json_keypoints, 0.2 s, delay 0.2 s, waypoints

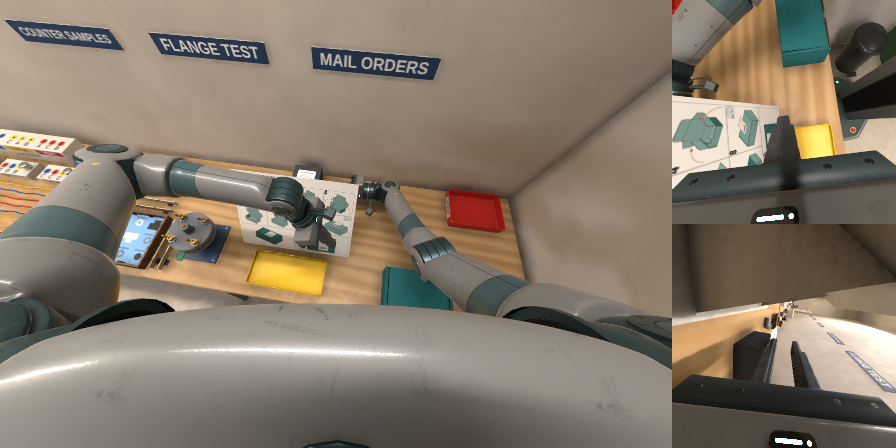R 647 66 110, 15 98 -12, 2 11 99, 26. L 384 22 180, -4 -38 -93, -99 12 0, 0. Base. Head 1 63. Camera 120 3 832, 45 1 -89, 2 -100 0
{"right": {"points": [628.2, -51.5, 124.0, 646.1, 63.6, 87.1, 647.1, 68.9, 133.2]}, "left": {"points": [389.3, 67.3, 291.2, 374.2, 23.3, 180.1, 394.1, 20.8, 180.2]}, "base": [0.0, 0.0, 0.000], "head": [0.019, 1.095]}

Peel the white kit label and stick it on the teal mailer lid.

{"right": {"points": [627.9, -47.0, 124.1, 646.9, 67.6, 86.0, 648.0, 73.3, 132.1]}, "left": {"points": [389.0, 66.9, 291.4, 374.0, 23.1, 180.2, 393.8, 20.6, 180.3]}, "base": [-0.6, 0.0, 0.000]}
